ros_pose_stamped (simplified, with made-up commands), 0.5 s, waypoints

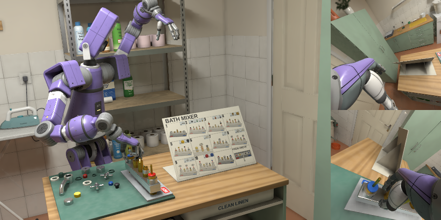R 449 -235 103, 0 0 -100, 73 69 0, 30, tips 16 26 124, 24 69 125, 8 73 126, -10 41 66. L 346 279 617, 0 0 -100, -100 0 0, 96, tips 15 12 123, 21 -106 124, 4 -106 125, -13 -107 122. Base. Camera 1443 -1409 704, -54 81 -24, 84 54 -7
right_pose: {position: {x: 0.4493, y: -0.2350, z: 0.1026}, orientation: {x: 0.395, y: 0.919, z: 0.001, w: 0.000}}
right_gripper: {position: 0.0302}
right_thumb: {thumb_x: 0.0164, thumb_y: 0.0259, thumb_z: 0.1244}
right_index: {index_x: 0.0238, index_y: 0.0692, index_z: 0.1254}
right_middle: {middle_x: 0.0081, middle_y: 0.0730, middle_z: 0.1257}
right_ring: {ring_x: -0.0104, ring_y: 0.0407, ring_z: 0.0659}
left_pose: {position: {x: 0.3462, y: 0.2786, z: 0.6168}, orientation: {x: -0.707, y: 0.707, z: -0.001, w: 0.000}}
left_gripper: {position: 0.0960}
left_thumb: {thumb_x: 0.0150, thumb_y: 0.0120, thumb_z: 0.1231}
left_index: {index_x: 0.0211, index_y: -0.1057, index_z: 0.1242}
left_middle: {middle_x: 0.0040, middle_y: -0.1062, middle_z: 0.1253}
left_ring: {ring_x: -0.0126, ring_y: -0.1069, ring_z: 0.1215}
base: {forward: 0.0000, left: 0.0000, turn_left: 0.000}

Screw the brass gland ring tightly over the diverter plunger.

right_pose: {position: {x: 0.4901, y: -0.2296, z: 0.1029}, orientation: {x: 0.235, y: 0.972, z: -0.002, w: 0.000}}
right_gripper: {position: 0.0293}
right_thumb: {thumb_x: 0.0155, thumb_y: 0.0245, thumb_z: 0.1244}
right_index: {index_x: 0.0230, index_y: 0.0686, index_z: 0.1250}
right_middle: {middle_x: 0.0061, middle_y: 0.0679, middle_z: 0.1248}
right_ring: {ring_x: -0.0104, ring_y: 0.0407, ring_z: 0.0654}
left_pose: {position: {x: 0.3484, y: 0.2792, z: 0.6161}, orientation: {x: -0.707, y: 0.707, z: 0.000, w: 0.000}}
base: {forward: 0.0002, left: -0.0001, turn_left: -0.001}
